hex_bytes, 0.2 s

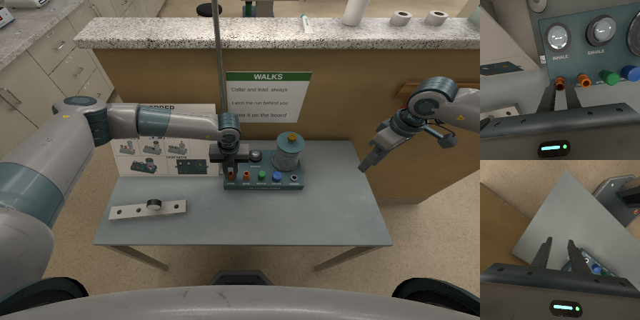R 411 540 361, 0 100 1, -87 0 -50, 41. L -36 680 404, 0 100 0, 100 0 0, 21. Base. Head 0 55. Camera 751, 0 82 57, 100 0 0

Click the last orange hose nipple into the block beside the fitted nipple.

800800800800800800AE38038038177FF80F808E71800802803800800
